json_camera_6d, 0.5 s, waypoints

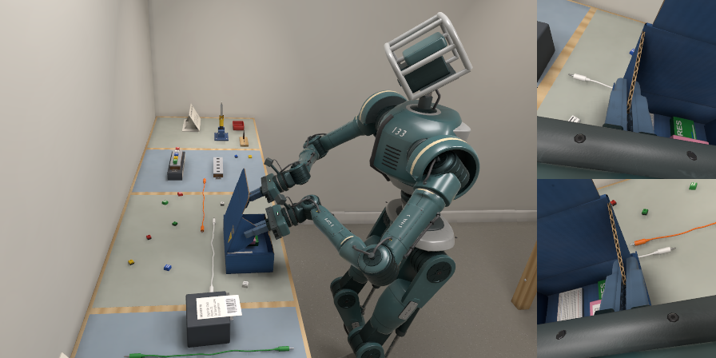R -79 71 1497, -89 43 15, -7 -46 89, 3. L -62 165 1316, -93 38 4, -15 -48 87, 2. Base. Camera 906, 6 -89 -46
{"right": {"position": [-0.079, 0.071, 1.497], "rotation": [-0.448, -0.781, -0.435, -0.066, -0.457, 0.887], "gripper": 0.003}, "left": {"position": [-0.062, 0.165, 1.316], "rotation": [-0.347, -0.794, -0.499, -0.153, -0.477, 0.866], "gripper": 0.002}, "base": [0.000, 0.000, 0.000]}

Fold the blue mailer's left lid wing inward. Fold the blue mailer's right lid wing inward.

{"right": {"position": [-0.065, 0.088, 1.505], "rotation": [-0.259, -0.847, -0.464, -0.088, -0.458, 0.885], "gripper": 0.024}, "left": {"position": [-0.049, 0.182, 1.329], "rotation": [-0.149, -0.847, -0.510, -0.138, -0.492, 0.859], "gripper": 0.003}, "base": [0.000, 0.000, 0.000]}
